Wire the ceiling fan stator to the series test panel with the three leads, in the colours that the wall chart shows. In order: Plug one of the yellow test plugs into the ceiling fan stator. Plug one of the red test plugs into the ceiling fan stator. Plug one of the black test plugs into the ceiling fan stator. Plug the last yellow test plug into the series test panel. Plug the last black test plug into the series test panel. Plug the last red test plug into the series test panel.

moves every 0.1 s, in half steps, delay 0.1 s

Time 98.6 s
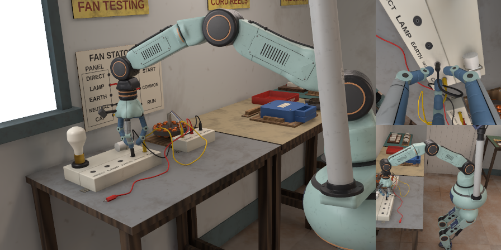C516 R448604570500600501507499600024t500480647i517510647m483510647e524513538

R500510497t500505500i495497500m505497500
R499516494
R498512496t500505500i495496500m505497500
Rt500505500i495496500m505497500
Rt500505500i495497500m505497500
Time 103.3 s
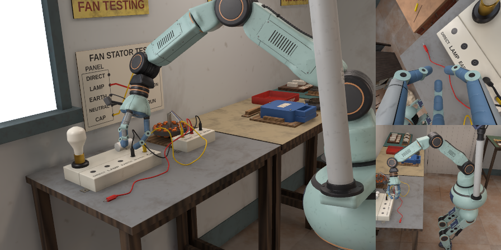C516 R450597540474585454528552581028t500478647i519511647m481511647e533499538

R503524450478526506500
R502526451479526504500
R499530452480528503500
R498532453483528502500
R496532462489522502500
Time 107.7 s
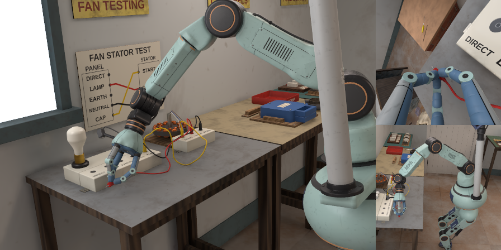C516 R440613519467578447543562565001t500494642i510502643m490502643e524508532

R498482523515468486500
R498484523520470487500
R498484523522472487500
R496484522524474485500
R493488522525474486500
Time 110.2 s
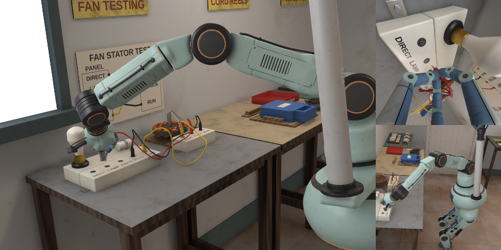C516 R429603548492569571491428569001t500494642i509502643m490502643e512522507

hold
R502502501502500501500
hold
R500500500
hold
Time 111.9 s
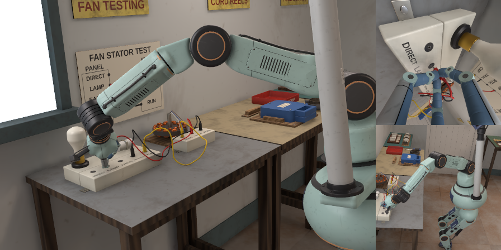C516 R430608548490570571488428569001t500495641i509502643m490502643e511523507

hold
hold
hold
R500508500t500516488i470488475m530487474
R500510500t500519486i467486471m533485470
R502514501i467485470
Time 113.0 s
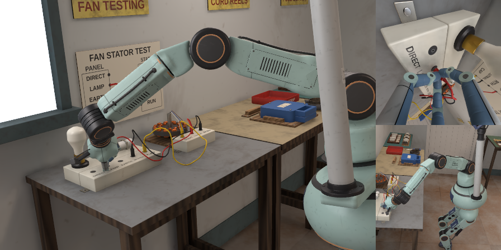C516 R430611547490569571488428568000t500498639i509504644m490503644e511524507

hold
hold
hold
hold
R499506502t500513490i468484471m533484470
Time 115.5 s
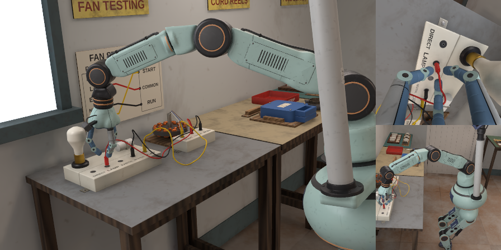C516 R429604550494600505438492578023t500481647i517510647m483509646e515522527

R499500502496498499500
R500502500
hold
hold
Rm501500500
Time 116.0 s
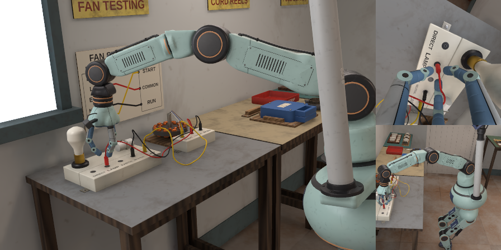C516 R429604550495600501436496577024t500481647i517510647m482510647e515523528

R501504498t500505500i495497500m506497500
R501510496m506497499
R499510494t500505500i495497500m506497499
Rt500505500i495497500m506497500
Rt500505500i495497500m505497500
Rt500505500i495497500m505497500
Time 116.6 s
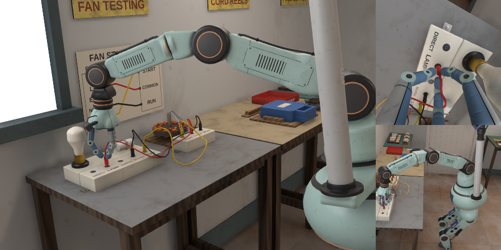C516 R429605549495600501436496577009t500488647i511506647m489506647e515523528

Rt500505500i499500499m506497499
Rt500505500m501500499
R500506500t500505500m501500499
R500514500t500512492i481490489m518490488
R500520500t500515490i476487485m523486484
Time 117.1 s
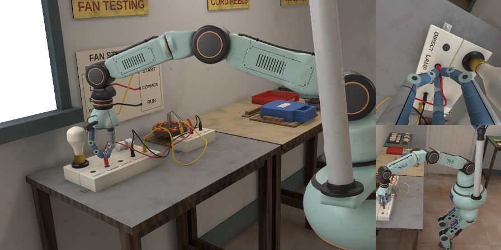C516 R429605549495600501436496577003t500495647i511506647m491506647e515523528

R500528500t500514490i476486485m523486484
R501534498t500515491i476487484m524486484
R501542498t500515490i475487483m524486483
R500544497t500516490i474487482m525485482
R500538497t500517489i473487481m526486481
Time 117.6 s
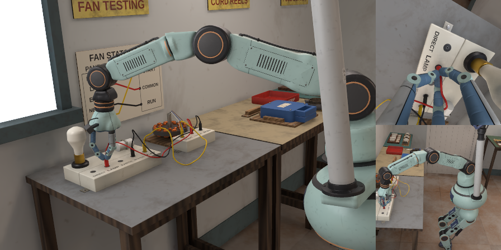C516 R430607549493600502436494577000t500495645i510503647m493504646e515523528

R501538496t500518489i472486480m527485480
Rt500519488i471486479m528484479
R501538496i470485478m528484478
Rt500520487i469485477m529483477
Rt500521486i468484475m530483475
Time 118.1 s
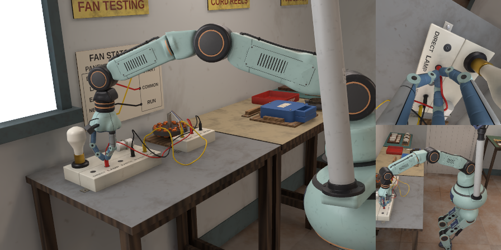C516 R430607549493600502436493577000t500496645i510503647m493504646e515522528

hold
Rt500522485i467483473m532482473
R501532496t500519487i470485477m528484477
R500518497t500505495i484493489m514492489
R498510499t500488500i502503498m495503498
R497504500t500483502i509508500m489507501
R497500500t500482503i511509502m488509502
R499496502t500491502i509507502m489508502
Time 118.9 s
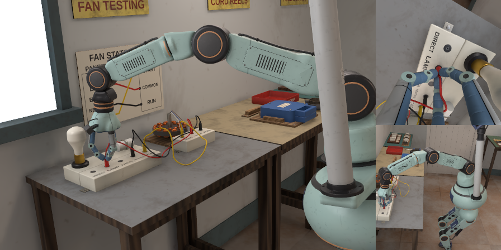C516 R430608549495600502436495577017t500482646i514508646m486507645e515524528

R500490503t500498500i503502500m496503500
R500480500m499500500
R500482500m501499500
R500492500
R500498500m501500500
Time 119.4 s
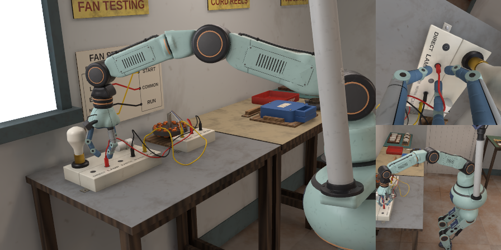C516 R430604549495600501436496577029t500477646i519511646m480511646e515522528

Rm501500500
hold
hold
R500486500t500488500i511506500m489507500
R504466498t500485500i513507500m487508500
R510446493m487508500
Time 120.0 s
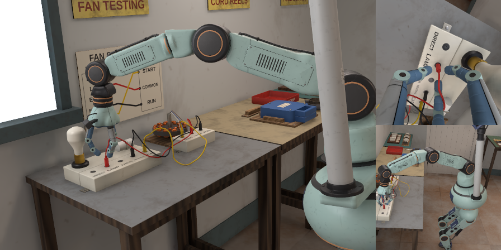C516 R430602549495600501436496577041t500471647i524514646m476514647e516520527

R518430486
R531422473
R543422463m499500500
R551430456m501499500
R553442453
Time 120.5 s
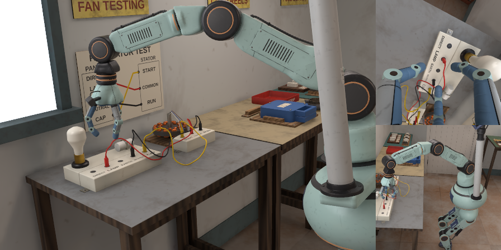C516 R438582542494600502436495577060t500463646i532518646m466520647e526501523

R546460459
R536476469
R518488483
R505496494
hold
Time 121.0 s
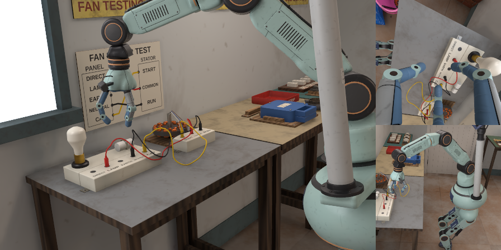C516 R447574534494600502436495577059t500462646i532518646m467519647e534491520

hold
hold
hold
hold
hold
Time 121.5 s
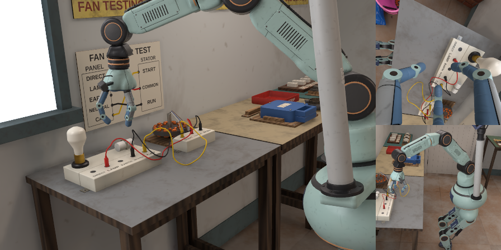C516 R447574534495600501436496577059t500462646i532518646m467519647e534491520

hold
hold
hold
hold
hold
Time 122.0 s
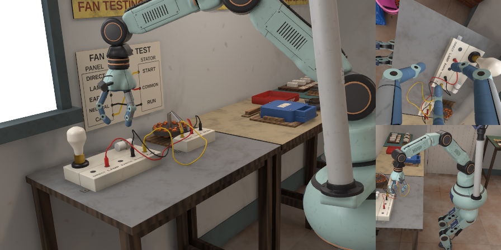C516 R447574534495600501436496577059t500462646i532518646m467519647e534491520

done
